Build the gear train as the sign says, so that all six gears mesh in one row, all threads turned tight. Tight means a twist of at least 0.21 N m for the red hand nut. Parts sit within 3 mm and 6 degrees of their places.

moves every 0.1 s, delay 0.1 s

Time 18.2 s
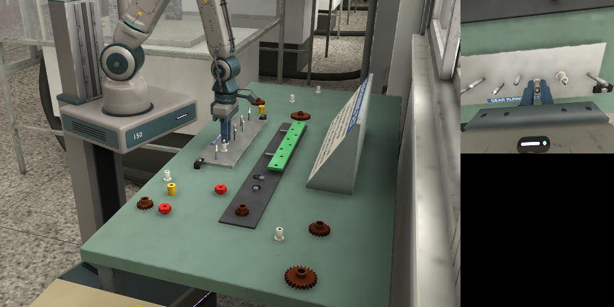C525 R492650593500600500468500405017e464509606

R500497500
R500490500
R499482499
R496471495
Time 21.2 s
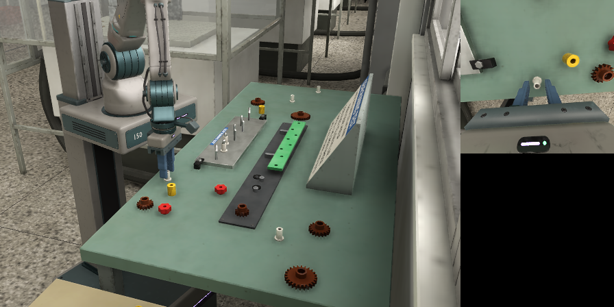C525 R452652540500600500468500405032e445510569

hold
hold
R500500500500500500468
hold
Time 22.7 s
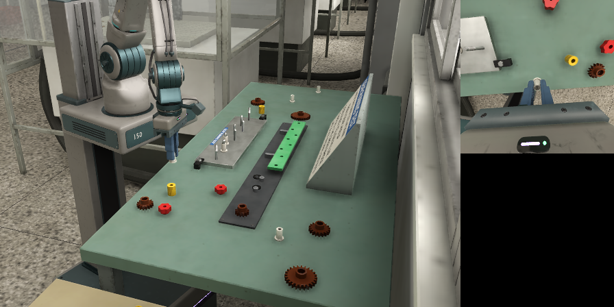C525 R458639545500600500468500405013e442503584

R535486542
R534493545
R533497546
R531499548
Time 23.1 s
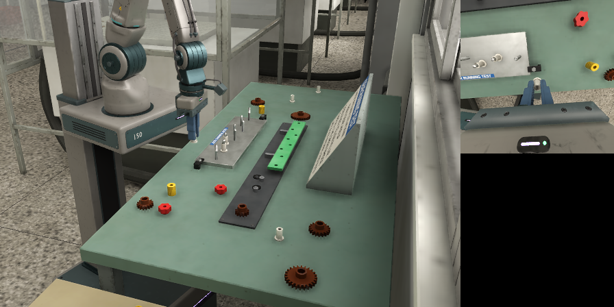C525 R471632562500600500469500405013e441499597

R530500549
R529500549
R528500549500500500500
R527500550
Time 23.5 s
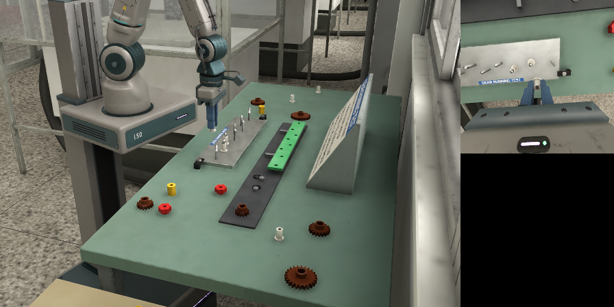C525 R484632582500600500469500405013e443499605

R525500551e511503523
R524501549
R522503544
R516510532
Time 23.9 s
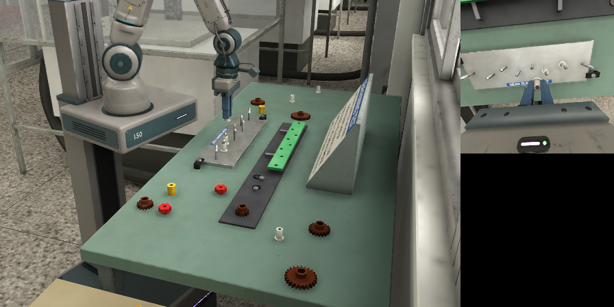C525 R494632602499600500469499405013e448500614

R509516520
R504516509
R502512503
R500506499
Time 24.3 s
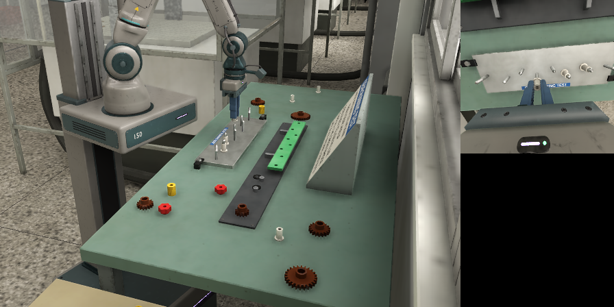C525 R499637612500600500469500405013e454503618

hold
hold
hold
hold
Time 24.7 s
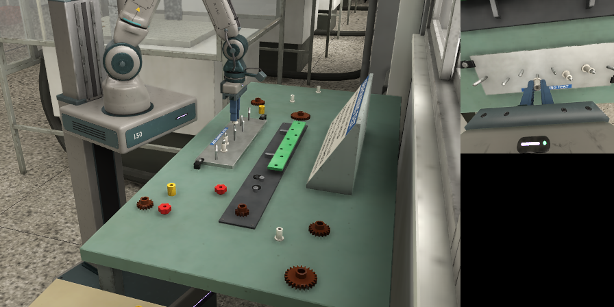C525 R499639612500600500468500405013e456504618

R500503500
R500507500
R500511500
R499512500
R500513500
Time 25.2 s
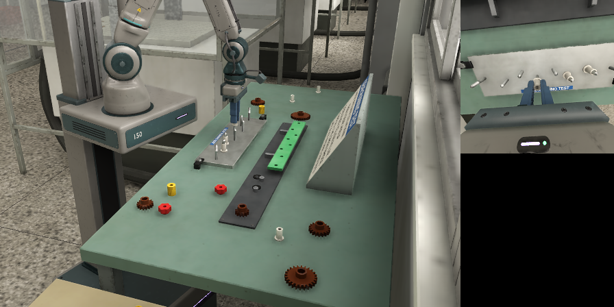C525 R499641612500600500469500405013e458505618

R500513500
R500513500
R500512500
R500510500
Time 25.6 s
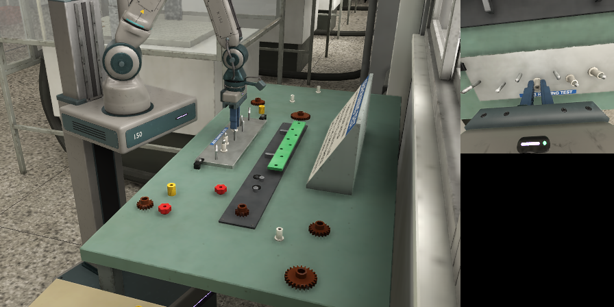C525 R499647612500600500468500405013e463508618

R500507500
hold
R500501500
hold
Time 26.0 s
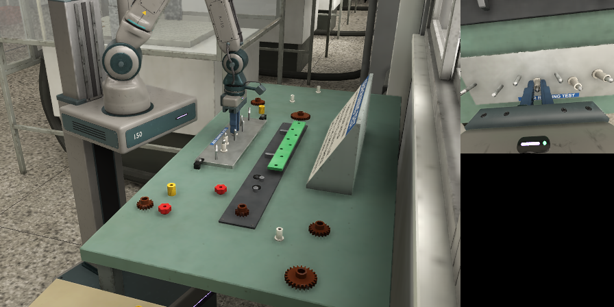C525 R499650612500600500469500405013e466510617

hold
R500500500500500500510
R500500500500500500509
R500499500
R500497500
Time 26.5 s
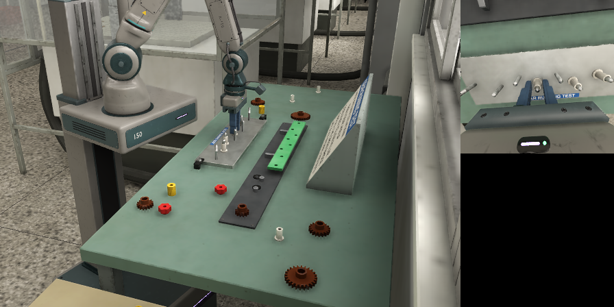C525 R499650612500600500469500405022e466510617

R500490499
R500483500
R502472504
R506467510500500500510
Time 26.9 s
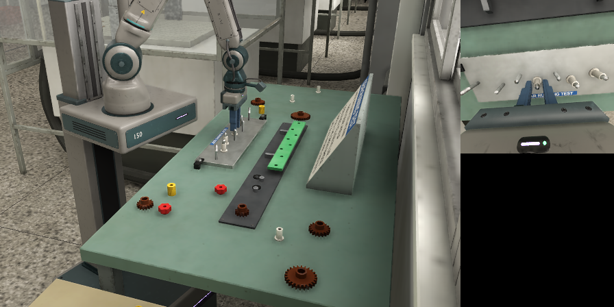C525 R499646612500600500468500405022e463508618

R515474524
R524488538
R531497547
R531500548
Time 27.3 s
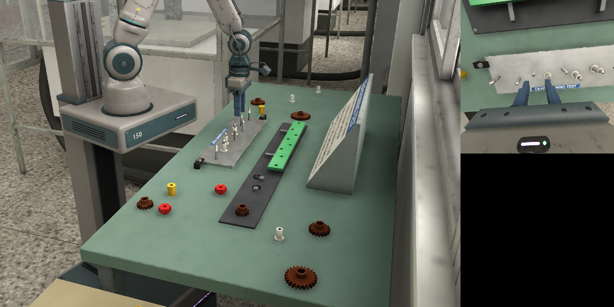C525 R505636621500600500468500405032e456504622

R530500547
R530501548
R531501548
R530500548e513518528
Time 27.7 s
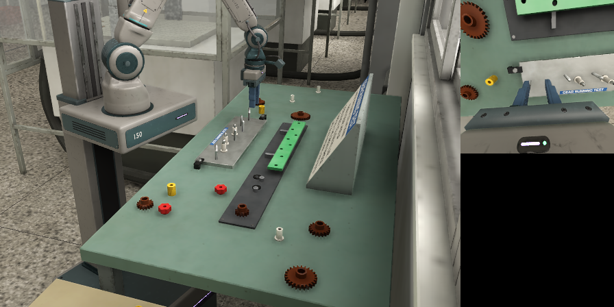C525 R517636640500600500468500405032e462510632

R530500547
R530500548
R531500548
R531500547
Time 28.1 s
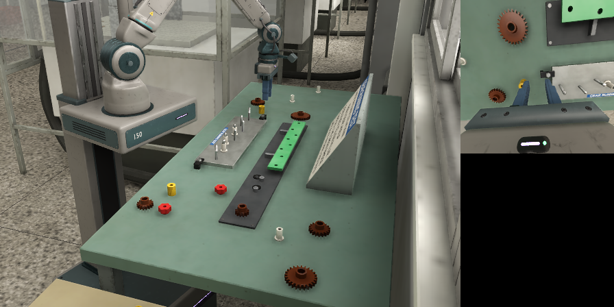C525 R529636660500600500468500405032e467518643

R530500548
R530501548
R530501548
R530501547
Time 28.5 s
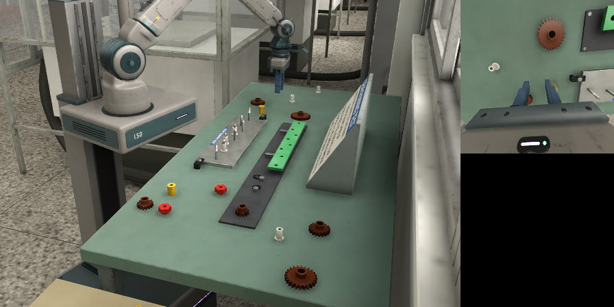C525 R542636679500600500468500405032e474529653

R529505545
R526512540
R519519529
R512521518
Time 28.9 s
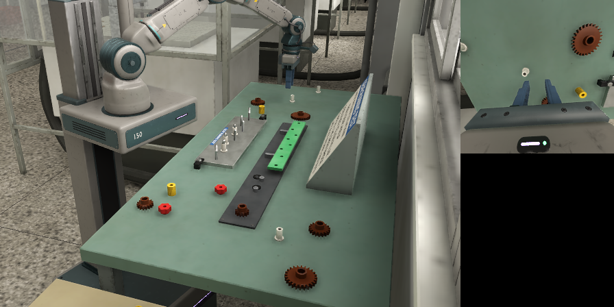C525 R553638698499600500468500405032e481545661

R505517508
R502511502
R500505500
hold
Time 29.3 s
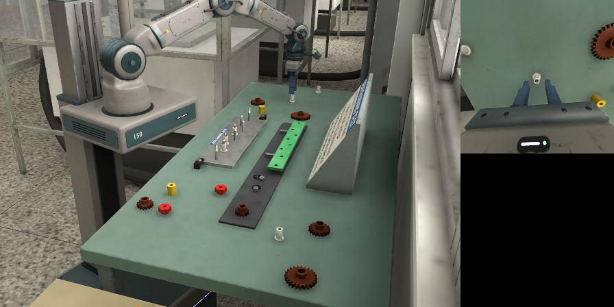C525 R557645702500600500468500405032e485554664

hold
hold
hold
R501509500
R501517501
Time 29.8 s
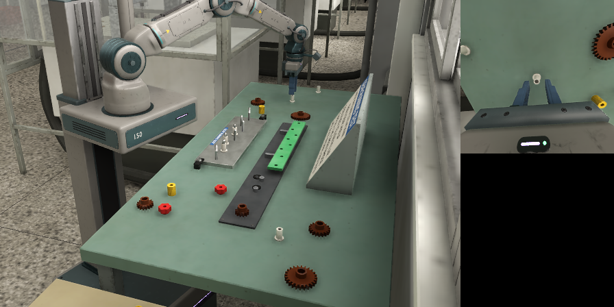C525 R557646702500600500468500405032e485554664

R501519501
R501512500
R500506499
hold
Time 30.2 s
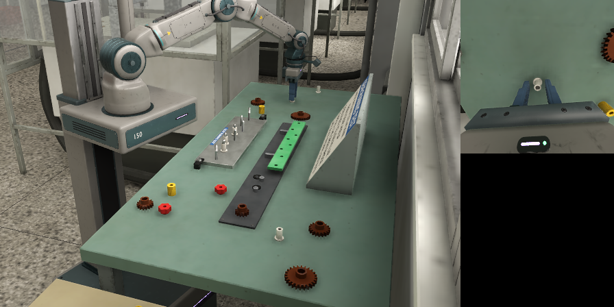C525 R557652703500600500468500405032e486558664

hold
R500499500500500500468
hold
hold
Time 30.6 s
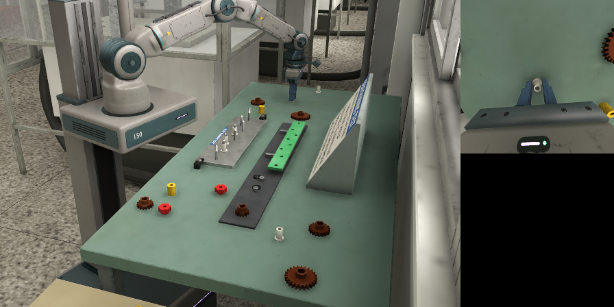C525 R557652703500600500468500405013e486559664

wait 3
R499491500
R498480498
R494469492
R488464483
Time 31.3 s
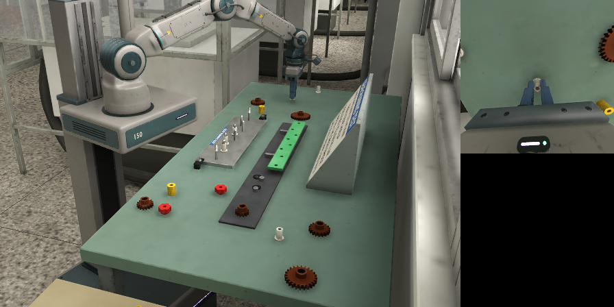C525 R557649703500600500468500405013e485556664

R480465472
R473469463e475448484
R468478457499500500500
R466486455
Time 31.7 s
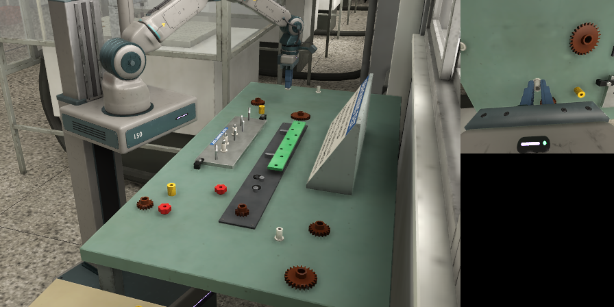C525 R550636692500600501468501405013e478538659

R465493453
R466497452
R466499452
R465500453
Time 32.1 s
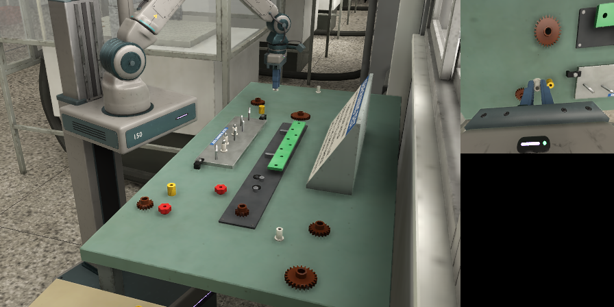C525 R536632674501600500469500405013e469522650

R465500453
R465500453
R466499453
R466499453
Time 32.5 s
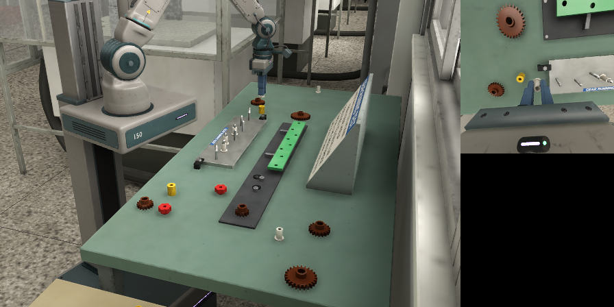C525 R522632655501600500469500405013e461512639

R467500455
R470503459
R478510470
R486516481
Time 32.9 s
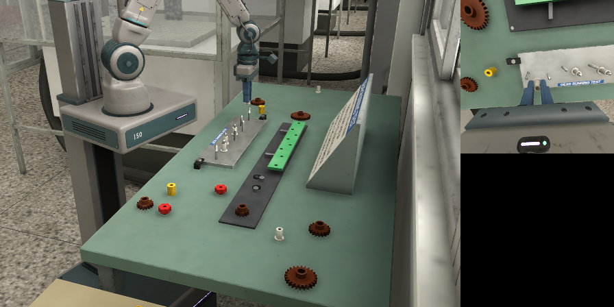C525 R508632636501600500469500405013e454505630

R494516492
R498512497
R500506500
hold
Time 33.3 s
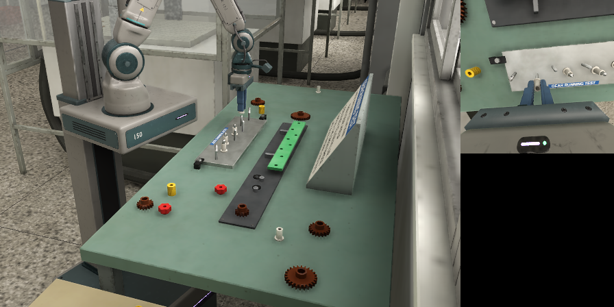C525 R505638631500600500469500405013e457506628

hold
hold
hold
R500503500
R500507500
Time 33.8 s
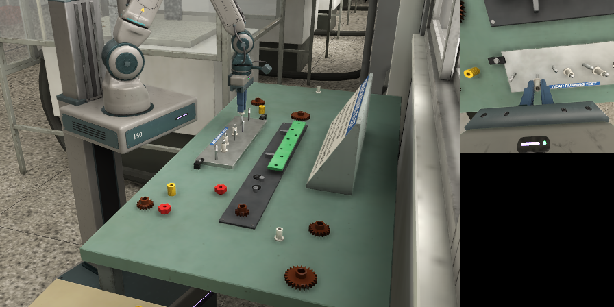C525 R505639632500600500469500405013e457506628

R500511500
R500512500
R500512500
R500513500
